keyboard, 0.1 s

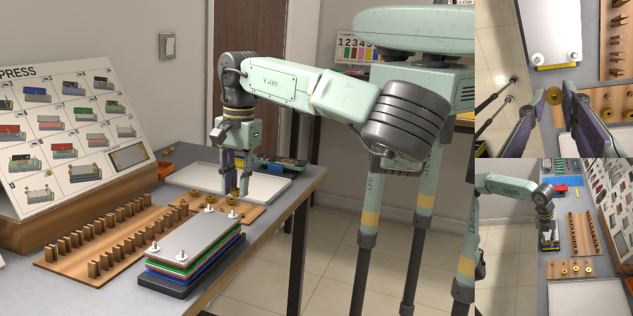R 9 350 890, 0 100 0, -83 0 56, 24. Base. Camera 1306, 1 31 95, 100 -3 0

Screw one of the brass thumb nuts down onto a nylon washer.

> a2 s10 q11 x11
